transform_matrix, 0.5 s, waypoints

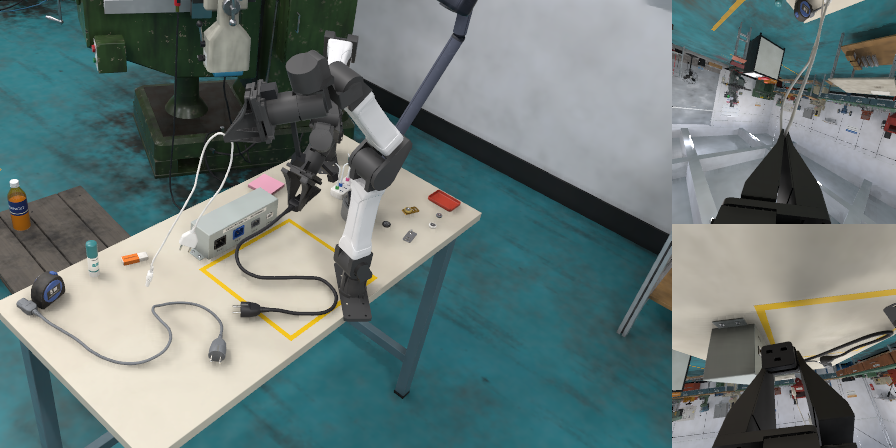R 188 54 925, 46 48 -75, -74 67 -2, 32. L 380 378 1320, 94 -11 -32, 11 99 -4, 2. Camera 418 1539 2039, -18 -77 -61, -98 12 13
right matrix: -0.488 -0.744 0.457 0.188 -0.567 0.668 0.482 0.054 -0.664 -0.024 -0.748 0.925; gripper: 0.032
left matrix: -0.318 0.107 0.942 0.380 0.001 0.994 -0.113 0.378 -0.948 -0.035 -0.316 1.320; gripper: 0.002

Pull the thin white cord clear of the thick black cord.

right matrix: -0.493 -0.738 0.461 0.189 -0.558 0.674 0.483 0.054 -0.667 -0.019 -0.744 0.924; gripper: 0.028
left matrix: -0.318 0.107 0.942 0.380 0.001 0.994 -0.113 0.378 -0.948 -0.035 -0.316 1.322; gripper: 0.000
